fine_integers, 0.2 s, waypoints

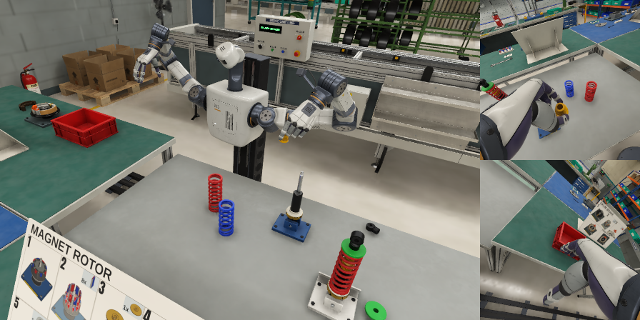R 287 -349 319, 0 0 -100, 100 0 0, 96, tips 15 -12 123, 21 106 124, 4 106 125, -13 107 122, -28 104 102. L 373 459 323, 3 -43 -90, -100 -10 1, 13, tips 16 -28 124, 16 -67 125, 6 -45 63, -10 -42 56, -22 -42 51. Base. Camera 1175 848 783, -68 -48 -55, -60 80 4
28684,-34891,31895,22212,22200,-2,9600,1493,-1203,12307,2112,10564,12424,394,10632,12533,-1255,10668,12163,-2809,10437,10222,37295,45934,32296,20708,-18791,4657,1298,1554,-2822,12416,1553,-6705,12516,647,-4535,6257,-1037,-4245,5605,-2189,-4182,5082,0,0,0

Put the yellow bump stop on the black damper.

28625,-34923,31893,22212,22207,15,9600,1492,-1200,12307,2112,10562,12425,393,10631,12533,-1256,10666,12164,-2810,10436,10223,40865,52311,32779,17431,-21359,4029,0,1639,-3851,12162,1708,-5708,12231,650,-4458,6343,-1058,-4268,5579,-2137,-4138,5146,4,-4,6
